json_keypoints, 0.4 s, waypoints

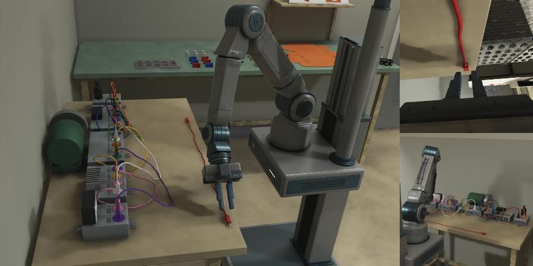R 394 320 837, 1 76 -64, -100 2 0, 19. Base. Camera 715 1209 1580, -22 -85 -48, -97 22 5
{"arm": {"points": [392.7, 228.3, 914.6, 413.3, 319.8, 837.2, 374.4, 320.4, 837.4]}, "base": [0.0, 0.0, 0.000]}

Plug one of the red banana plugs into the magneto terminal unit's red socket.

{"arm": {"points": [391.6, 244.7, 891.4, 412.8, 336.2, 814.2, 373.9, 337.0, 814.3]}}
